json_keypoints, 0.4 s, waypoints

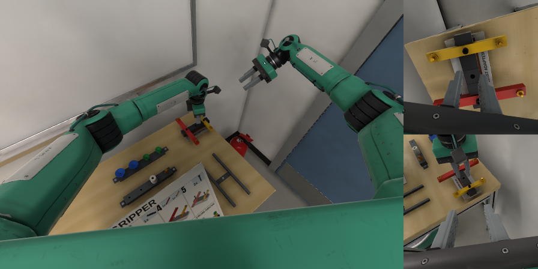R 727 -251 229, -11 76 -64, 99 15 1, 40. L 675 -46 85, 0 -1 -100, -99 -11 0, 24. Base. Camera 129 -9 741, 57 -6 -82, -10 -99 0
{"right": {"points": [740.4, -342.6, 305.9, 697.7, -255.7, 229.0, 756.9, -246.9, 229.4]}, "left": {"points": [674.9, -45.0, 204.7, 653.6, -48.2, 84.7, 696.9, -43.3, 84.8]}, "base": [0.0, 0.0, 0.000]}

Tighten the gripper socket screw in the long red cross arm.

{"right": {"points": [740.4, -342.7, 305.8, 697.8, -255.8, 228.8, 756.9, -247.0, 229.2]}, "left": {"points": [665.6, -30.2, 203.7, 653.9, -49.2, 83.8, 678.5, -13.2, 83.6]}, "base": [0.2, 0.3, -0.001]}
